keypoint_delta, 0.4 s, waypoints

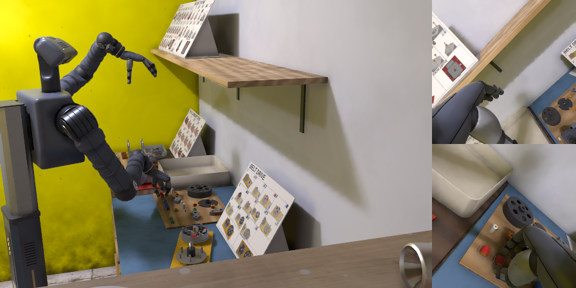R -264 780 2040, 0 100 0, 96 0 26, 11, tips 15 29 124, 15 66 125, 7 44 74, -10 40 66, -21 39 59. L -332 236 2053, 23 97 10, -96 24 -12, 96, tips 15 12 123, 21 -106 124, 4 -106 125, -13 -107 122, -28 -104 102. Camera 1609, 0 26 97, 100 1 0

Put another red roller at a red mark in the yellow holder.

R500499500508501502492501498t500506500i500494500m499500499r500500500l500500499 L502499499497500500498502502
